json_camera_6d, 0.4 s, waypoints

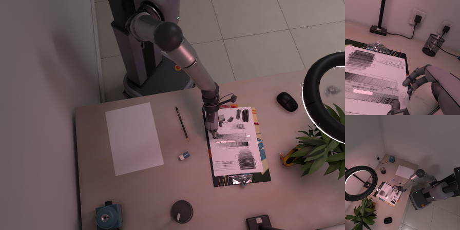R 202 68 1090, 44 46 77, -34 88 -33, 19, tips 14 17 91, 14 61 91, 5 37 62, -9 34 55. Camera 1851, 1 -34 -94
{"arm": {"position": [0.202, 0.068, 1.090], "rotation": [0.831, 0.115, -0.545, -0.338, 0.882, -0.329], "gripper": 0.019, "thumb": [0.014, 0.017, 0.091], "index": [0.014, 0.061, 0.091], "middle": [0.005, 0.037, 0.062], "ring": [-0.009, 0.034, 0.055]}}

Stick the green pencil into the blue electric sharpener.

{"arm": {"position": [0.092, 0.029, 1.102], "rotation": [0.580, 0.458, -0.674, -0.753, 0.616, -0.230], "gripper": 0.019, "thumb": [0.014, 0.016, 0.091], "index": [0.013, 0.061, 0.091], "middle": [0.005, 0.037, 0.062], "ring": [-0.009, 0.034, 0.055]}}
